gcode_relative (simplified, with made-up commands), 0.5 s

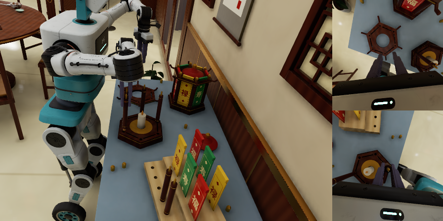R 288 -137 217, 9 -28 -96, -96 -29 0, 21. L 299 250 273, 0 0 -100, 64 -77 0, 35. Base. Camera 431 -1027 834, 4 82 -57, 99 5 15

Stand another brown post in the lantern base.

T1 G91 G1 X-2.6 Y4.0 Z-9.0 A0.3 B0.1 C0.0 S0.0
